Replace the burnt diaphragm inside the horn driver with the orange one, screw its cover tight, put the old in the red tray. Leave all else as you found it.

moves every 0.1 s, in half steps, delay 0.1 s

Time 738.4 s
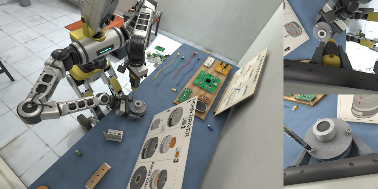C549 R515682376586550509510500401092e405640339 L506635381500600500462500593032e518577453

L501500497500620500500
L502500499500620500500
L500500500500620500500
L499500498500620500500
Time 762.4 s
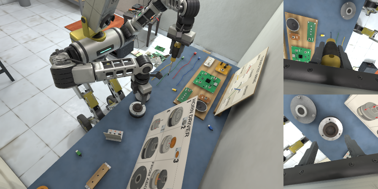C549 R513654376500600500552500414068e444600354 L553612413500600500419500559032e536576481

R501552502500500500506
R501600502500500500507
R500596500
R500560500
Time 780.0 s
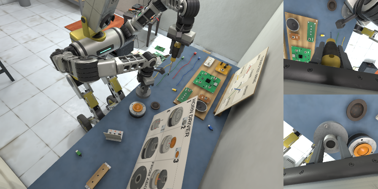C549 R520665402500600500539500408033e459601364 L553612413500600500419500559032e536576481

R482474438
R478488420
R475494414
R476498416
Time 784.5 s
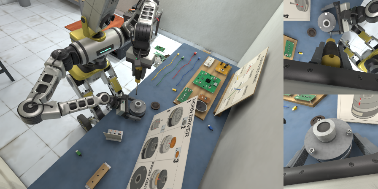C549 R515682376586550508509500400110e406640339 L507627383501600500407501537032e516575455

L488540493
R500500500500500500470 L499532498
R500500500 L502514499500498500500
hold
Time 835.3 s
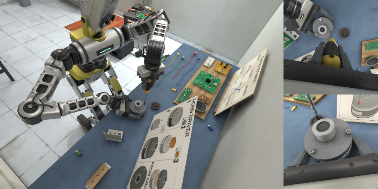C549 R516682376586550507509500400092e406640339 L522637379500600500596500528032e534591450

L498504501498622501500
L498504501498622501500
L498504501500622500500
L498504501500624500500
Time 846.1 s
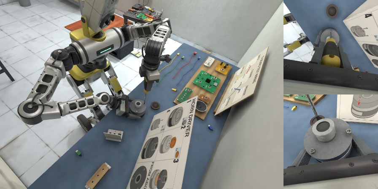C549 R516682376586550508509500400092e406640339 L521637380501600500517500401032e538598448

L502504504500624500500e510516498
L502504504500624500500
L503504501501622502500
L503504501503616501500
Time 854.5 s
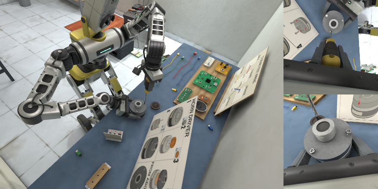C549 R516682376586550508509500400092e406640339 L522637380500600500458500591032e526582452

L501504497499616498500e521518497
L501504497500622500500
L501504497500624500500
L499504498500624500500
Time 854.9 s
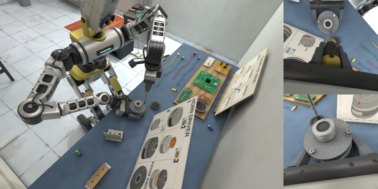C549 R516682376586550508509500400092e406640339 L522637379500600500538500593032e530587451

L499504498500624500500e517518499
L499504498498624501500
L497504499498622501500
L497504499500622500500
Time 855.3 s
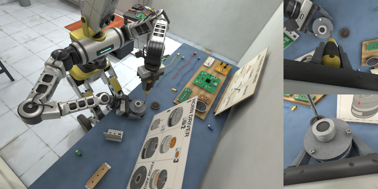C549 R516682376586550508509500400092e406640339 L522637379500600500596500528032e533591450

L498504501500624500500
L498504501498624501500
L499504503499624503500e515518499
L498504501500622500500
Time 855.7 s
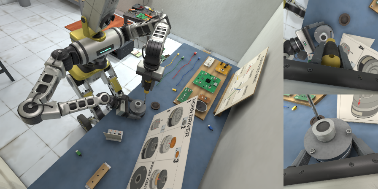C549 R516682376586550508509500400092e406640339 L521637379501600500582499442032e536595449

L498504501500624500500
L501504502501624502500
L501504502501624502500
L502504504501624502500e511516499
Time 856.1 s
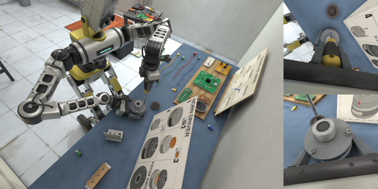C549 R516682376586550508509500400092e406640339 L521637380501600500507500400032e538599448

L502504504500626500500
L502506504500626500500
L503506501502626499500
L503506501502620499500
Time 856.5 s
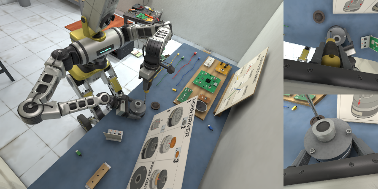C549 R516682376586550508509500400092e406640339 L522637380500600499428499431032e540602448

L503506501502580499500
L501506502502536499500
hold
hold
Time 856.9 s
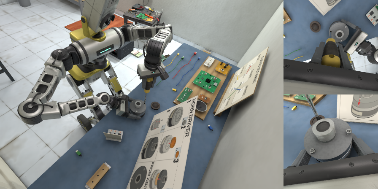C549 R516682376586550508509500400092e406640339 L522637380500600499405500467032e541603447

R500500500500498500506 L500506500502494499500
L500504500502482499500
L500496500502486499500
L500486500502488499500e489480505
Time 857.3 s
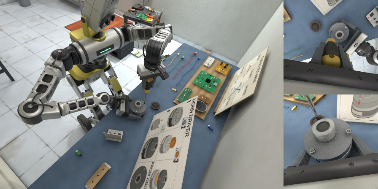C549 R516682376586550508509500400092e406640339 L522637380500600499408500460032e540603447

L500482500500452500500e484464508
L500482496500410500500e482470504
L502490490501390502500e482480500
L501496484500388500500e480484496
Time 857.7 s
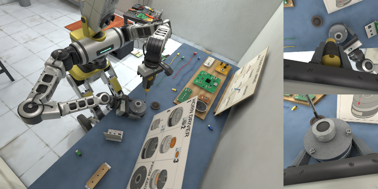C549 R516682376586550508509500400092e406640339 L522634380501600500427500431032e538598448

L500500482500388500500
L500500478498386501500
L499500474498386501500
L496500473500388500500
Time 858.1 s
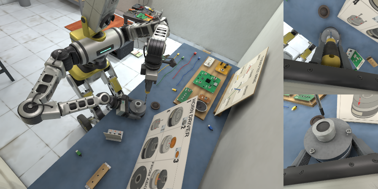C549 R516682376586550508509500400092e406640339 L522634375500600500514500401032e532595445

L493500475500388500500
L491500476500386500500
L486498476500386500500
L483500479500386500500e464492480
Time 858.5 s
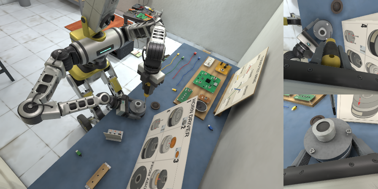C549 R516682376586550508509500400092e406640339 L520634370500600500583500445032e525595440

L482500484500386500500
L481498487500388500500
L482500491500388500500
L482500495500386500500
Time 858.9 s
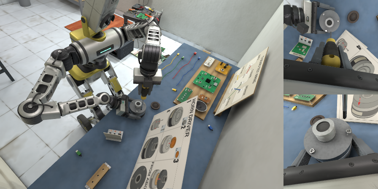C549 R516682376586550508509500400092e406640339 L516634366500600500597500525032e519594437

L484500499500386500500
L487500500501386502500
L492500502501386502500
L495498503500386500500
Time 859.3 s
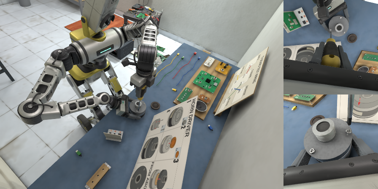C549 R516682376586550508509500400092e406640339 L513634366500600500545500589032e517592437

L497500504500388500500
L499500503501388502500
L501498502501386502500
L501500502502386499500
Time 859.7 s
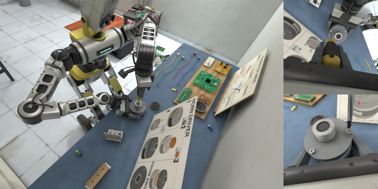C549 R516682376586550508509500400092e406640339 L513634367500600499474500596032e516590438

L499502503502386499500
L498504501500394500500
L498502501500434500500
L498500501500476500500
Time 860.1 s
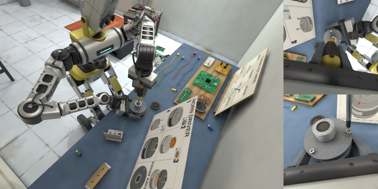C549 R516682376586550508509500400092e406640339 L513634367500600500408500540032e513588439

hold
hold
L502504499
L500508500
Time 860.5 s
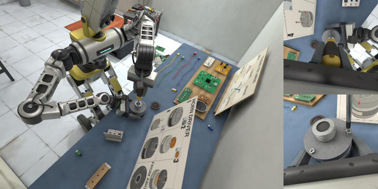C549 R516682376586550508509500400092e406640339 L512635367500600500407500536032e513587439

L500510500
L500510500501508502500
L502508499500548500500
L502506499500592500500
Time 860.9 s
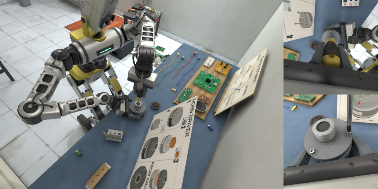C549 R516682376586550508509500400092e406640339 L512636367499600500409500542032e514588439

L501506497499612498500
L501504497499616498500
L501504497500618500500
L503504496500618500500
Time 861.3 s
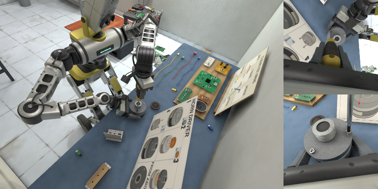C549 R516682376586550508509500400092e406640339 L512636367500600500468500595032e517590438

L500504496500616500500
L498504496499616498500
L498504496497618499500e505506497
L499504498498618501500
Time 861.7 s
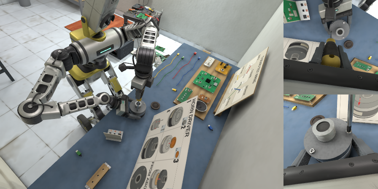C549 R516682376586550508509500400092e406640339 L512636366500600500551500586032e519593437

L498504496498618501500
L496504497497618499500
L497504499497616499500
L497504499498616501500
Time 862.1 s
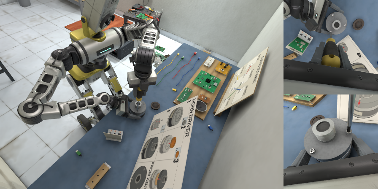C549 R516682376586550508509500400092e406640339 L512636366500600500600500506032e520596436

L497504499498618501500
L497504499500618500500
L497504499500618500500
L498504501498618501500
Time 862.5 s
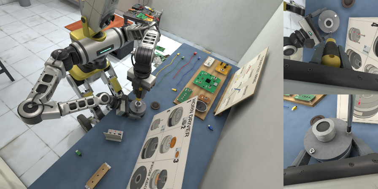C549 R516682376586550508509500400092e406640339 L511636366501600500569500428032e522598435

L499504503499616503500e511504504
L499504503501616502500
L498504501500618500500
L499504503500618500500
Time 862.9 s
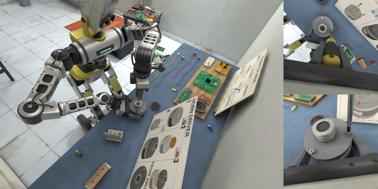C549 R516682376586550508509500400092e406640339 L511636367501600500501500400032e523599436

L501504502501618502500
L503504501501618502500
L503504501501618502500
L503504501500608500500
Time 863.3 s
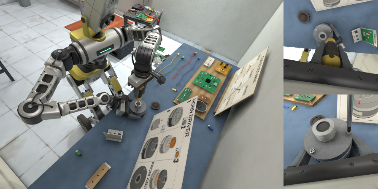C549 R516682376586550508509500400092e406640339 L512636367500600500418500443032e525601435

L501504502500568500500
L501504502500526500500
hold
hold
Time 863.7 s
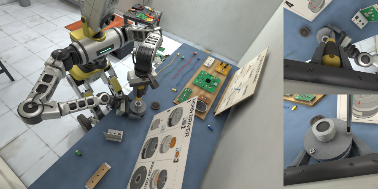C549 R516682376586550508509500400092e406640339 L512636367500600499404499470032e526602435

L500498500502516499500
L500494500502522499500
L498494501502472499500
L497496499502412499500
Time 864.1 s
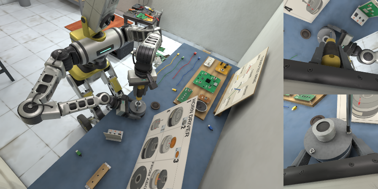C549 R516682376586550508509500400092e406640339 L512636367500600500405500469032e525602435

L497500499500386500500
L497500499500382500500e495486504
L499498498501380502500
L498498496501378502500
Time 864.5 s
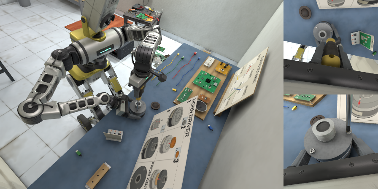C549 R516682376586550508509500400092e406640339 L511636367500600500452500412032e524600435

L498500496500380500500
L498500496500380500500
L501500497500380500500
L501500497500380500500
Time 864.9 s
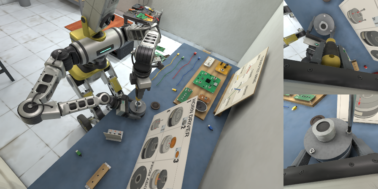C549 R516682376586550508509500400092e406640339 L511636366500600500549500413032e523598435

L501500497500380500500e490488502
L501500497502380499500
L504500498500380500500
L504498498500380500500
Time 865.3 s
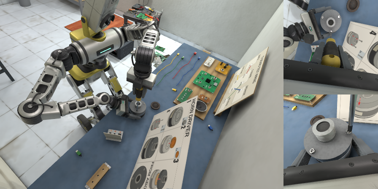C549 R516682376586550508509500400092e406640339 L511636366500600500596500472032e521597436

L504498500500378500500
L502500499500378500500
L503500501500380500500
L503500501501380502500e489486505
